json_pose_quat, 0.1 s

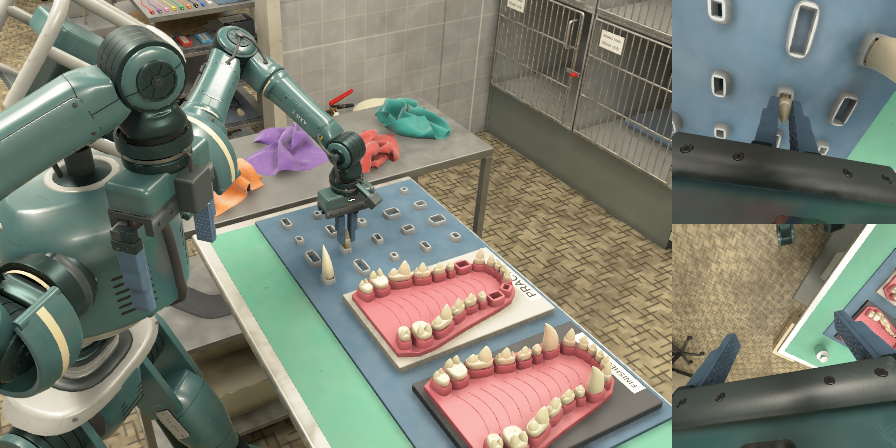R 299 -186 477, 0 0 -100, 0 100 0, 110. L 242 484 46, -1 0 -100, -69 -73 0, 13. Base. Camera 654 -656 910, -29 77 -57, 94 35 -1
{"right": {"position": [0.299, -0.186, 0.477], "rotation": [0.000, 0.000, -1.000, 0.000], "gripper": 0.110}, "left": {"position": [0.242, 0.484, 0.046], "rotation": [0.000, 0.929, -0.370, -0.003], "gripper": 0.013}, "base": [0.000, 0.000, 0.000]}

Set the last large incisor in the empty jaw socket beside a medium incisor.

{"left": {"position": [0.245, 0.483, 0.078], "rotation": [0.000, 0.933, -0.360, -0.003], "gripper": 0.000}}
